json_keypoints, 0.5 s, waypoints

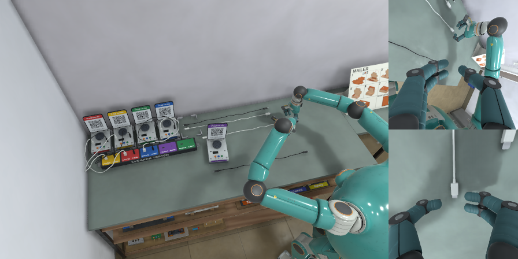R 637 -220 38, -2 -1 -100, 94 -35 -1, 38, tips 0 -28 129, 12 27 131, -12 27 131. L 490 25 297, 18 -67 -72, 12 -71 69, 18, tips 0 18 145, 12 -17 147, -12 -17 147. Base. Camera 83 878 1388, 49 -33 -80, -57 -82 -1
{"right": {"points": [639.0, -218.4, 157.8, 610.0, -209.5, 38.1, 664.4, -230.0, 37.5], "thumb": [0.0, -28.4, 129.4], "index": [11.5, 26.9, 130.8], "middle": [-11.5, 26.8, 130.7]}, "left": {"points": [468.2, 104.6, 383.6, 492.0, 11.1, 309.8, 487.3, 38.2, 283.7], "thumb": [0.0, 18.2, 145.3], "index": [11.5, -16.9, 146.9], "middle": [-11.5, -16.7, 147.1]}, "base": [0.0, 0.0, 0.000]}

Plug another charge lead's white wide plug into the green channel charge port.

{"right": {"points": [643.4, -212.8, 115.3, 620.1, -205.2, -4.7, 665.0, -223.4, -4.8], "thumb": [0.0, -23.4, 129.0], "index": [11.5, 20.9, 130.2], "middle": [-11.5, 20.8, 130.1]}, "left": {"points": [468.3, 106.2, 383.6, 492.1, 12.6, 309.8, 487.4, 39.6, 283.8], "thumb": [0.0, 18.8, 145.0], "index": [11.5, -16.9, 147.2], "middle": [-11.5, -16.6, 147.2]}, "base": [0.0, 0.1, 0.001]}
